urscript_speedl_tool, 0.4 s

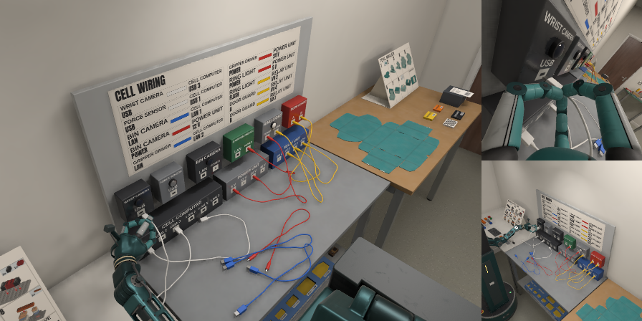R -282 804 735, 28 -1 96, 96 0 -28, 0, tips 0 -7 133, 8 4 140, -8 5 140. Base. Camera 976, 1 61 79, 100 -1 0

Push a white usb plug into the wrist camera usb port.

speedl(in_tool([0.001, -0.021, 0.010, -0.01, 0.00, 0.00]), a=5)
rq_move(253)
set_thumb([0.000, 0.000, 0.000])
set_index([0.000, 0.000, 0.000])
set_middle([0.000, 0.000, 0.000])
set_base([0.000, 0.000, 0.000])
